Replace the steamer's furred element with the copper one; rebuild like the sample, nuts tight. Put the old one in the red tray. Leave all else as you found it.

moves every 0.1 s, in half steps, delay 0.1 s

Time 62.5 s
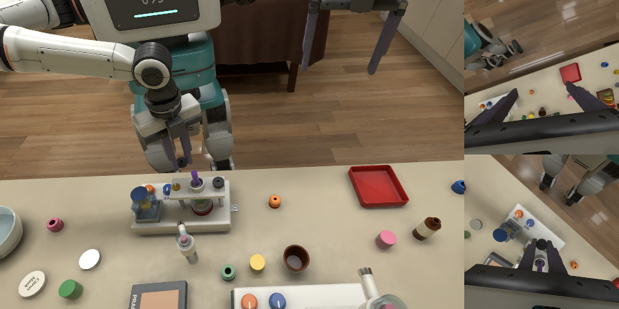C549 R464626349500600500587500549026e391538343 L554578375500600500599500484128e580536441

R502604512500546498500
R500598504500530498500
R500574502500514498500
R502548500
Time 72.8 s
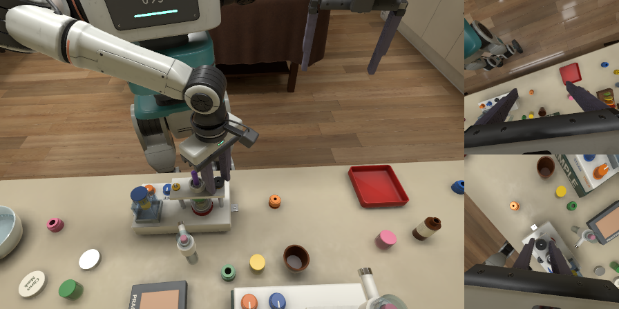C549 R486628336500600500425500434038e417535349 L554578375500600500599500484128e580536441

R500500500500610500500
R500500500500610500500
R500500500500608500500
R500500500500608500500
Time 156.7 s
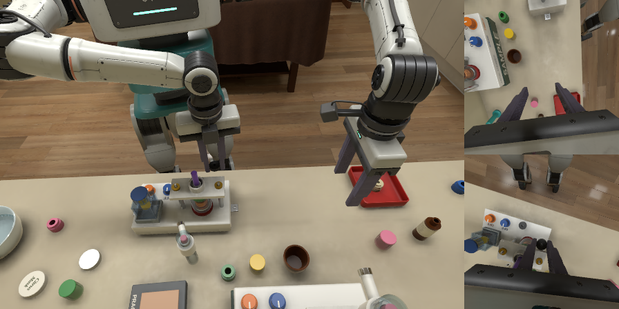C549 R484627349500600500597500525027e410543345 L557619326500600500497500600072e564539400

R511468452500430500500
R511490452500440500500
R509510464500456500500
R505524478498476500500
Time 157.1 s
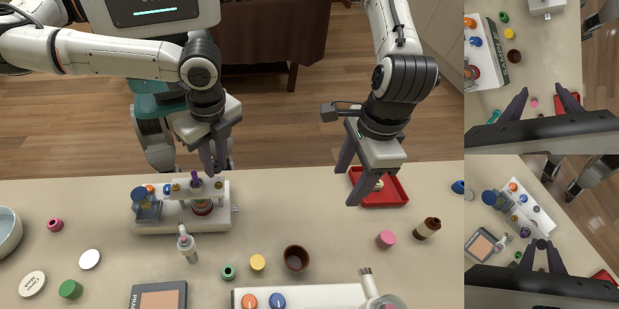C549 R486619339500600500572500570027e411543345 L557619326500600500497500600072e564539400

R502528490498490500500
R500520496
R500512500
hold
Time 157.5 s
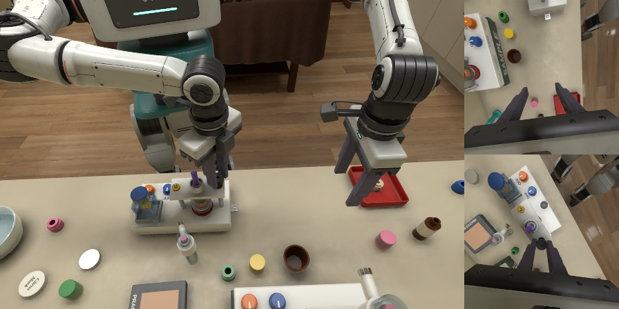C549 R486624336500600500563500577027e413546345 L557619326500600500497500600072e564539400

hold
hold
R500506498
R500512498
R500514500
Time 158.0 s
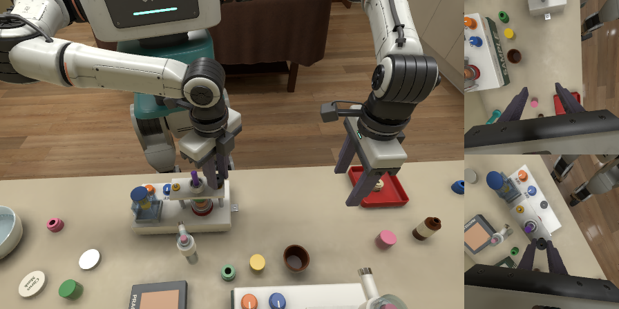C549 R486625336500600500563500577027e413546345 L557619326500600500497500600072e564539400

R500512500500506500500
R500512500500542500500
R500512500500582500500e502492502
R500504500500604500500
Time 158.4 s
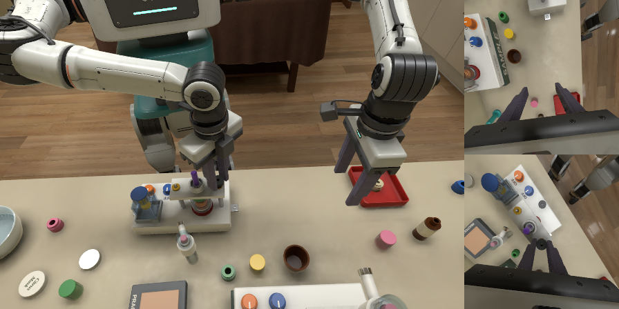C549 R486627336500600500573500568027e413547345 L557619326500600500497500600072e564539400

R500504498500610500500
R500504498500610500500
R500504498500610500500
R500504498500612500500
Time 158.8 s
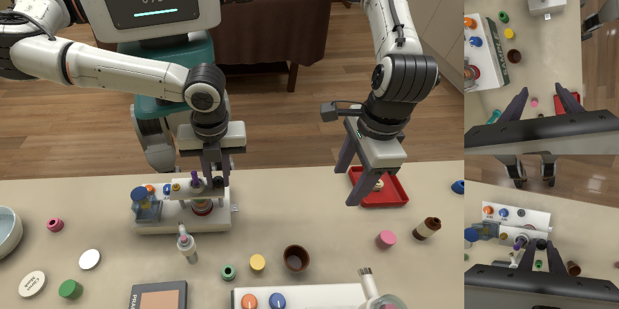C549 R486627336500600500600500495027e413545346 L557619326500600500497500600072e564539400

R500504498500612500500
R500504498500610500500
R500504498500610500500
R500504498500612500500
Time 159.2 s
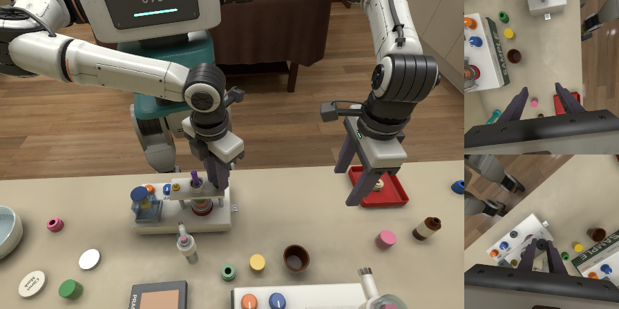C549 R486627336500600500564500423027e414544346 L557619326500600500497500600072e564539400

R500504498500612500500e504484502
R500504498500610500500
R500504498500610500500
R500504498500612500500
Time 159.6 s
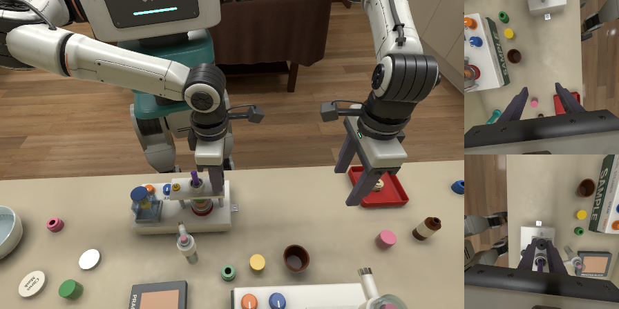C549 R486627336500600500486500401027e415541347 L557619326500600500497500600072e564539400

R500504498500612500500
R500504498500610500500
R500504498500610500500
R500504498500610500500
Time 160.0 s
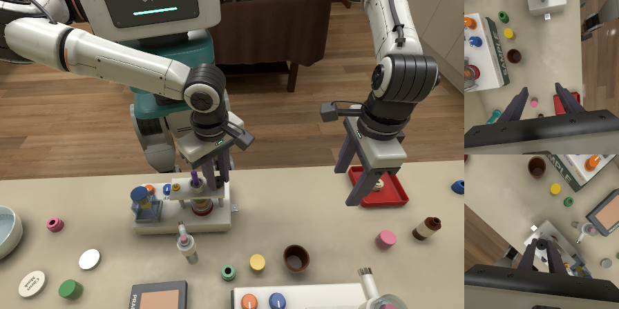C549 R486627336500600500417500445027e415538347 L557619326500600500497500600072e564539400

R500504498500610500500e510480508
R500504498500610500500
R500504498500612500500
R500504498500612500500
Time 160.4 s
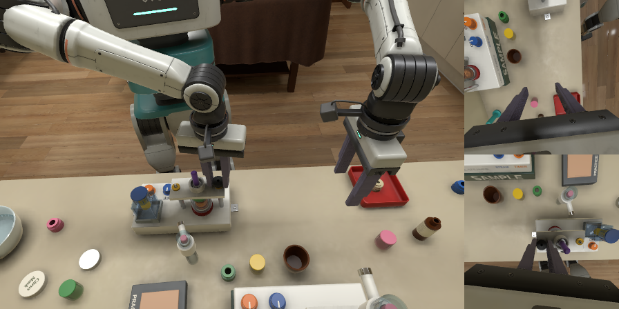C549 R486627336500600500403500524027e417534349 L557619326500600500497500600072e564539400

R500504498500610500500
R500504498500610500500
R500504498500602500500
R500504498500564500500
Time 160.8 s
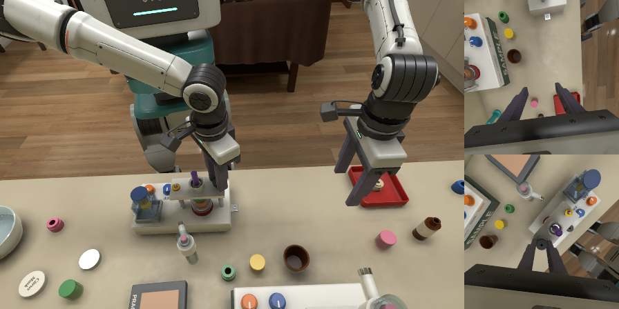C549 R486627336500600500453500588027e419531351 L557619326500600500497500600072e564539400

R500504498500524500500
hold
hold
R500504498500498500511
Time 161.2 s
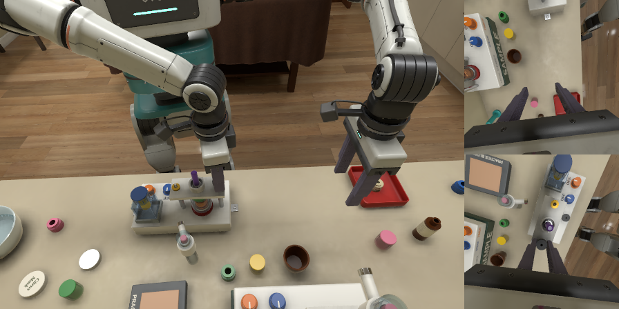C549 R486627336500600500480500598027e419529351 L557619326500600500497500600072e564539400

hold
R500502498
R500500500500500500500
R500498502500494500500
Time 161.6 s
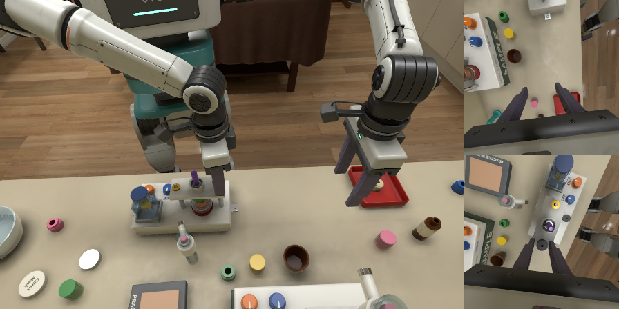C549 R486628335500600500480500598038e419530351 L557619326500600500497500600072e564539400

R500498502500464500500
R500500500500432500500
R500500500500408500500
R500500500500396500500
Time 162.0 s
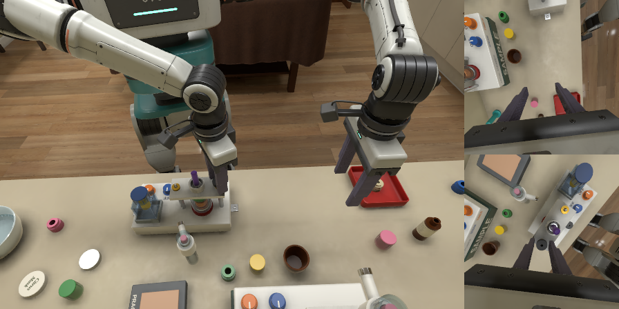C549 R486627336500600500447500585038e418531351 L557619326500600500497500600072e564539400

R500500500500392500500
R502500500500390500500
R500500500500390500500
R500500498500390500500
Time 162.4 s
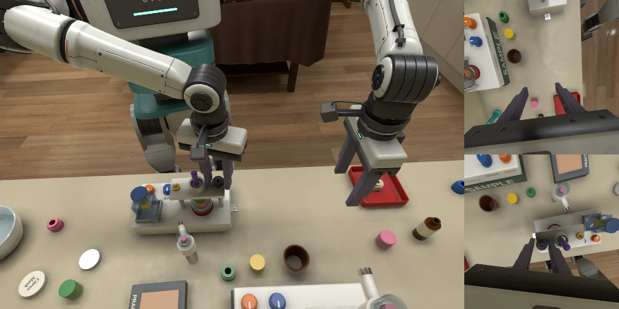C549 R487627336500600500402500519038e417535349 L557619326500600500497500600072e564539400

R500500500500390500500
R500500500500390500500
R500502500500390500500
R500500500500390500500e496506498
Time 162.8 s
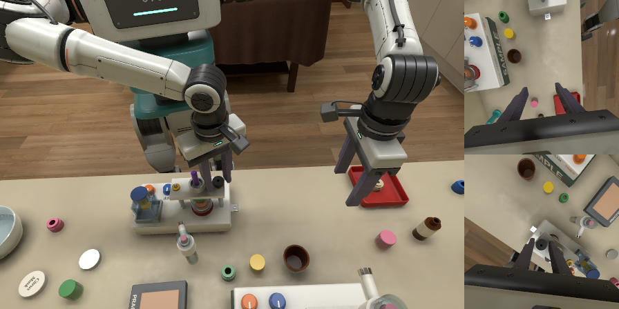C549 R486627336500600500420500440038e415539347 L557619326500600500497500600072e564539400

R500500500500390500500
R500500500500390500500
R500500500500390500500
R500500500500390500500
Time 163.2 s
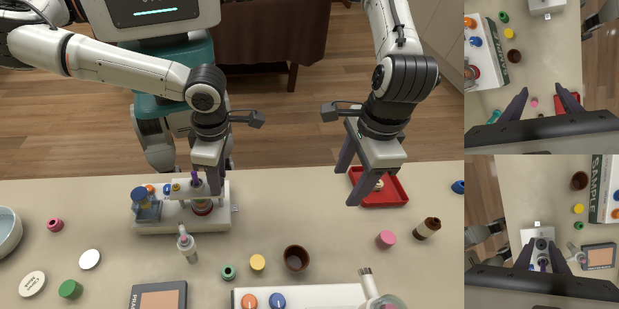C549 R486627336500600500491500400038e415541347 L557619326500600500497500600072e564539400

R500500500500390500500
R500500500500390500500
R500500500502390500500
R500502500502390500500
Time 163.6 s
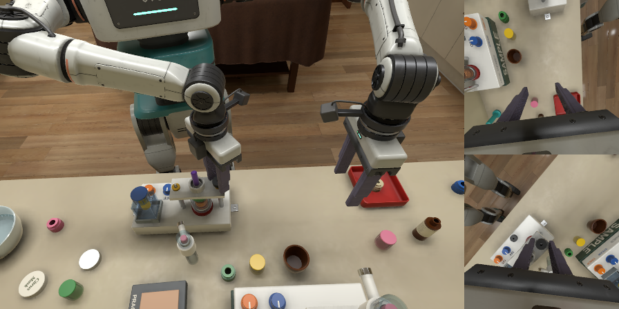C549 R486627336500600500568500427038e414544346 L557619326500600500497500600072e564539400

R500500500500390500500
R500500500498390500500e500500498
R500500500500390500500
R500500500500390500500
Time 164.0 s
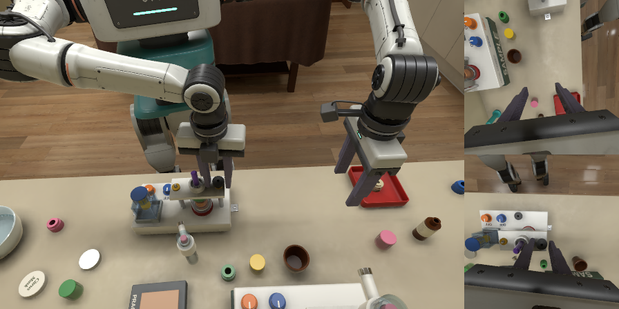C549 R486627336500600500600500501038e413545346 L557619326500600500497500600072e564539400

R500502500500392500500
R500500500500392500500
R500500500500390500500
R500500500500396500500
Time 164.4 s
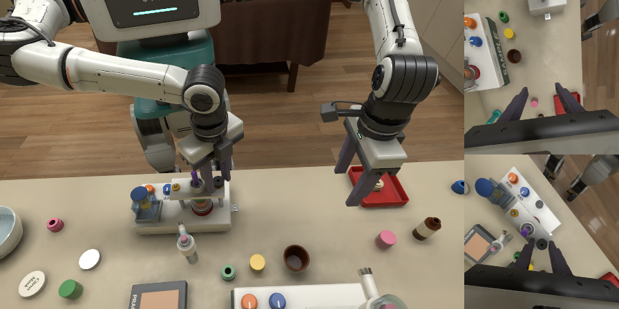C549 R486627336500600500567500574038e413547345 L557619326500600500497500600072e564539400

R500500500500436500500
R500500500498478500500
hold
hold
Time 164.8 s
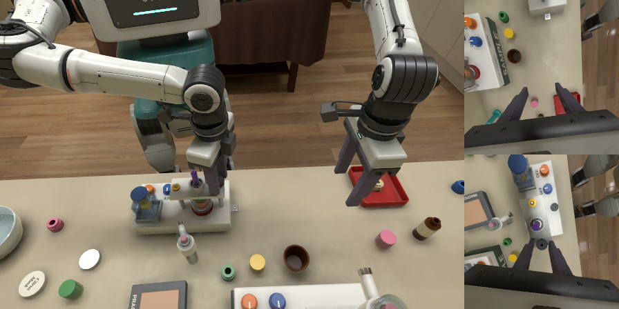C549 R486627336500600500533500594038e413548345 L557619326500600500497500600072e564539400

R500500500500502500483
hold
hold
hold
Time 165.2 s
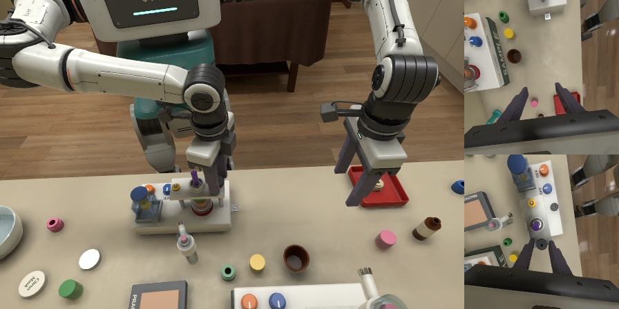C549 R486627336500600500534500594038e412548345 L557619326500600500497500600072e564539400

hold
hold
R500500498500506500500
R500500498500544500500
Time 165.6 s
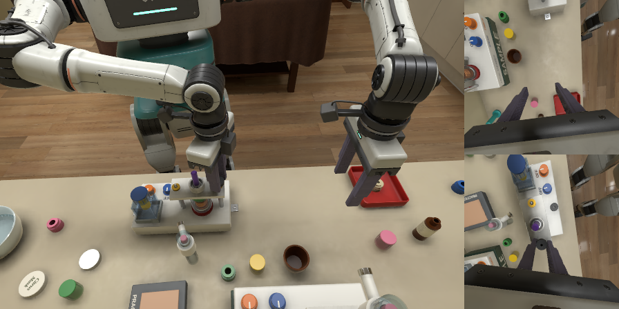C549 R487627336500600500534500594027e413548345 L557619326500600500497500600072e564539400

R500500498500584500490
R500500498500604500500e504488502
R500500498500608500500
R500500498500610500500
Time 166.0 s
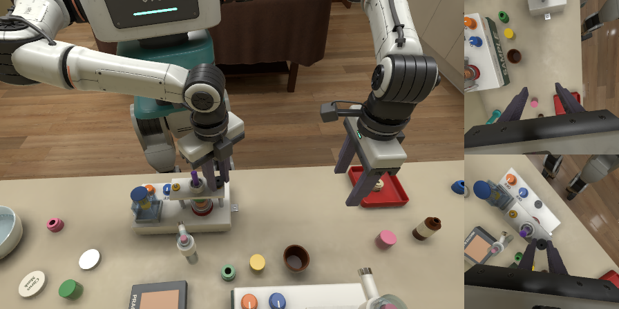C549 R486627336500600500583500556027e413547345 L557619326500600500497500600072e564539400

R500500498500610500500
R500500500500610500500
R500500500500610500500
R500500498500610500500
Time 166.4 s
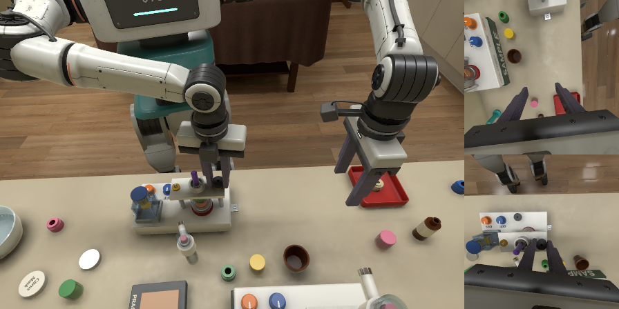C549 R486627336500600500597500476027e413546346 L557619326500600500497500600072e564539400

R500500498500610498500
R500500498500610498500e502486500
R500500498500610500500
R500500498500610500500
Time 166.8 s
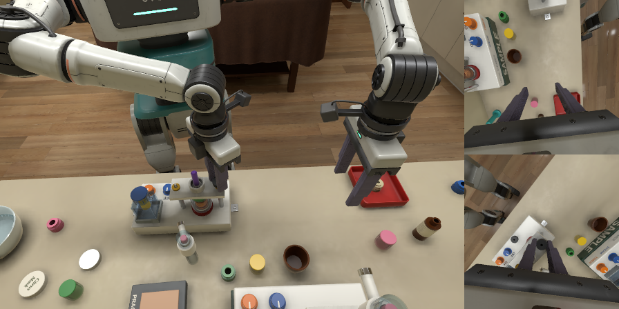C549 R486627336500600500548500412027e414544346 L557619326500600500497500600072e564539400

R502500498500610500500
R502500498500610500500
R500500498500610500500
R500500498500610500500e504482504
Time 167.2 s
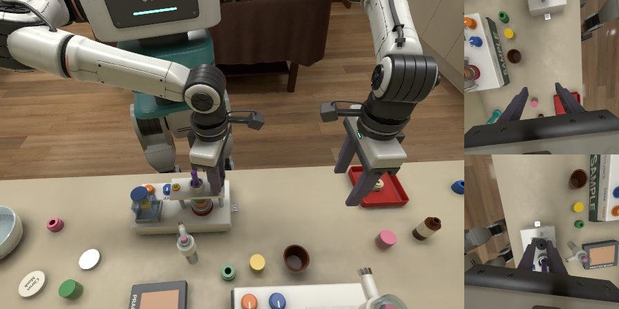C549 R486627336500600500467500405027e415542347 L557619326500600500497500600072e564539400

R500500498500612500500
R500500498498612500500
R500500498498610500500
R500500498500610500500
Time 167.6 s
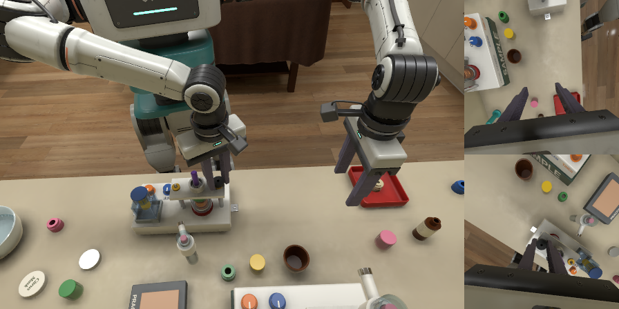C549 R486627336500600500408500461027e415538347 L557619326500600500497500600072e564539400

R500500498500610500500
R500500498498610500500
R500500498500610500500
R500500498500610500500
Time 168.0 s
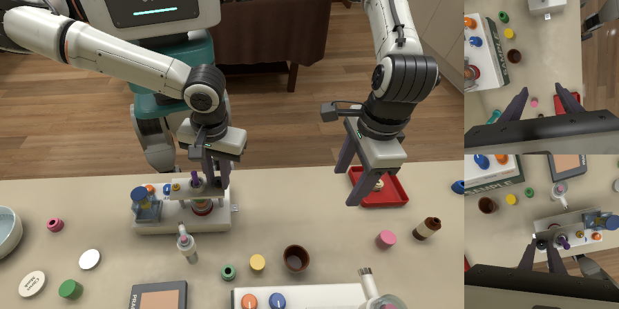C549 R486627336500600500409500542027e416535348 L557619326500600500497500600072e564539400

R500500498500610502500e514478512
R500500498500610500500
R500500498500602500500
R500500498500564502500
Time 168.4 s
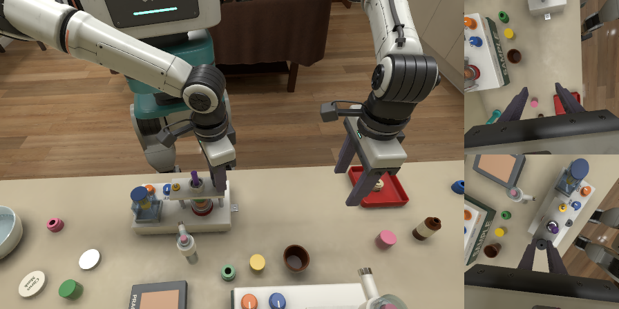C549 R487627336501600500470500595027e418531350 L557619326500600500497500600072e564539400

hold
R500500498500504500500
R500500498500500500500
R500500498500498500511
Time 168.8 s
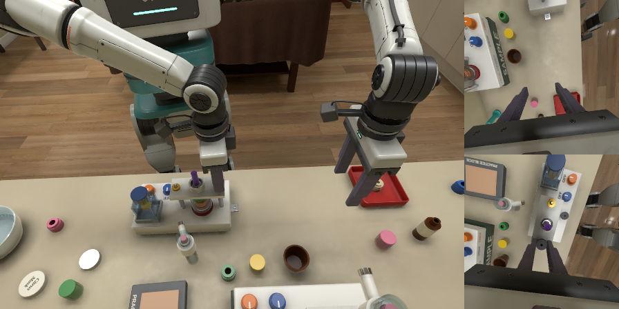C549 R487627336500600500489500599027e419530351 L557619326500600500497500600072e564539400

hold
hold
hold
R500500502500492500500
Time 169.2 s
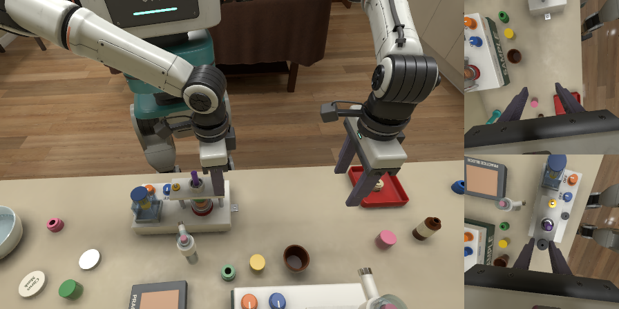C549 R486627335500600500488500599038e419530351 L557619326500600500497500600072e564539400

R500500502500458500500
R500500502500418500500
R500500500500398500500
R500500500500392500500
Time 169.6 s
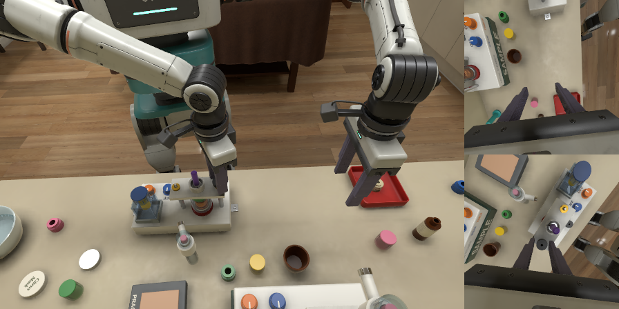C549 R487627336500600500449500586038e418531350 L557619326500600500497500600072e564539400

R498500500500390500500
R500502500500390500500
R500500500500390500500
R500500500500390500500
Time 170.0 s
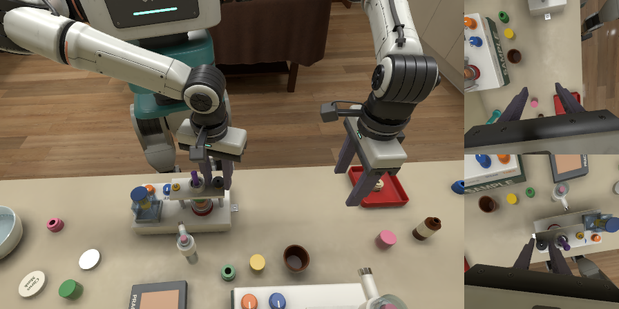C549 R486628336500600500402500520038e416535348 L557619326500600500497500600072e564539400

R500500500500390500500
R500502500500390500500
R500500500500390500500
R500500500500390500500
